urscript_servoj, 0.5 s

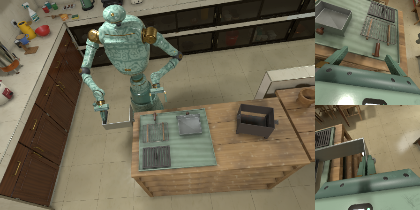R joints 48 25 -65 80 32 -57 -116, 613 -115 165, 72 17 -67, 23 -97 -1, 3. L joints -12 41 -25 123 5 -73 -95, 387 310 132, 74 19 -64, 25 -97 0, 110. Torso joints 477. Base. Camera 1332 641 1443, -56 -21 -80, -16 98 -14
servoj([0.8427, 0.4318, -1.1379, 1.3997, 0.5637, -0.9985, -2.0182]) # right
rq_move(248) # right
servoj([-0.2144, 0.7152, -0.4280, 2.1454, 0.0824, -1.2699, -1.6577]) # left
rq_move(0) # left
set_torso([0.477])
set_base([0.000, 0.000, 0.0000])

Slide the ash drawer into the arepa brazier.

servoj([0.8408, 0.4385, -1.1346, 1.4049, 0.5697, -0.9874, -2.0183]) # right
rq_move(255) # right
servoj([-0.2142, 0.7131, -0.4292, 2.1468, 0.0809, -1.2728, -1.6579]) # left
set_base([-0.005, 0.022, -0.0565])
